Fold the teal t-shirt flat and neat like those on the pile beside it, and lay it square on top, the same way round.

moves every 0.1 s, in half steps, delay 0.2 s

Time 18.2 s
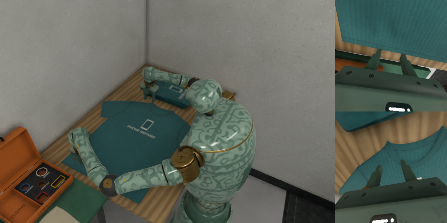C541 R484787601500600499588500453050e553742589 L410786463500600500588500453050e456742409

R472522516 L477522512
R479522511 L480522509
R484520509 L485520506
R488516507503498501500 L489516505501498502500
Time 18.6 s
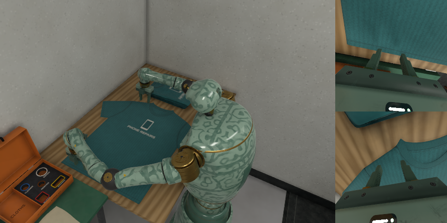C541 R477792605500600499588499453050e545742584 L404792466501600500589499454050e456743417

R493512505 L494514502
R496510502 L498510501
L500504500
hold
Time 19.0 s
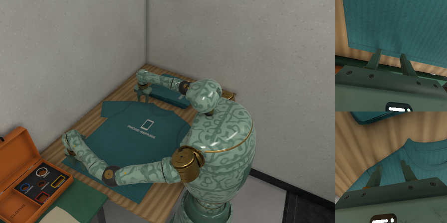C541 R474796607500600500589500454050e543742582 L402796466500600500589500454050e456744419

hold
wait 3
L501498497
hold
hold
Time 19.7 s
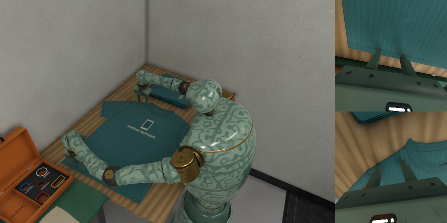C541 R474796607500600500589500454050e543743582 L401796466500600500589500454050e456744419

hold
R502502499 L500500500
R502504499 L500504500
R500506500 L502506499
R500508500 L502508499
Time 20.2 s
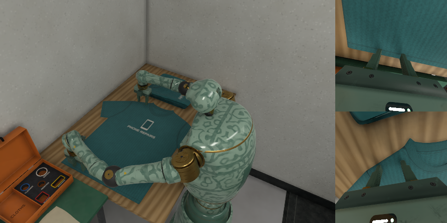C541 R474797607500600500589500454050e543743582 L401796466500600500589500454050e457744419

R502508499 L502508499
R502508499 L502508499
R502508499 L502508499
R501506497 L500506500
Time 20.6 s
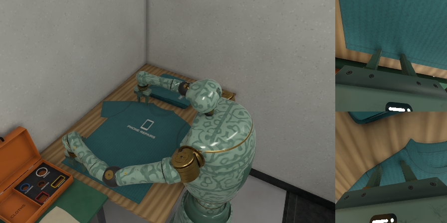C541 R474798607500600500589500454050e542743581 L401798466500600500589500454050e457745419

L500502500
hold
hold
R500504500 L502502499
hold
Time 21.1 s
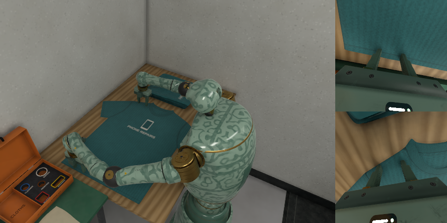C541 R474799607500600500589500454050e542744581 L401799466500600500589500454050e457745420

L500502500
hold
L500502500
hold
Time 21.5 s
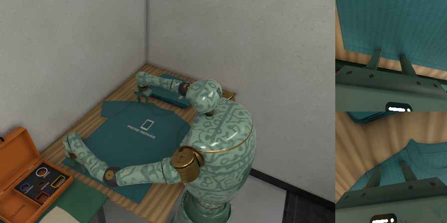C541 R474799607500600500589500454050e542744581 L401800466500600500589500454050e457745420

hold
R502504499500500500494 L500502500500500500494
hold
R500504500
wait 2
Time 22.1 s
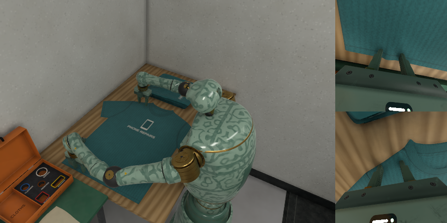C541 R474799607500600500589500454045e542744581 L401800466500600500589500454044e457745420

R500504500501500502495 L500502500500500500495
hold
R500504500500500500500
hold
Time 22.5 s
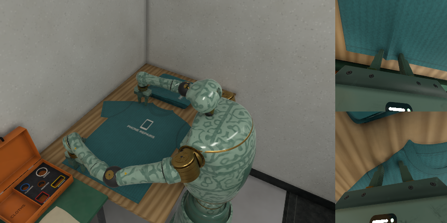C541 R474799607499600500589501454040e543744581 L401800466500600500589500454040e457745420

R500504500500500500495 L500502500500500500495
hold
hold
hold
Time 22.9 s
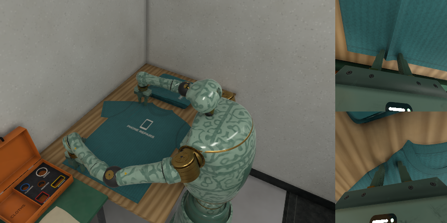C541 R474799607499600500589500454035e542744581 L401800466500600500589500455035e457745420

R502504499500500500494 L500502500500500500495
hold
hold
hold
R500504500500500500495 L502502499500500500494
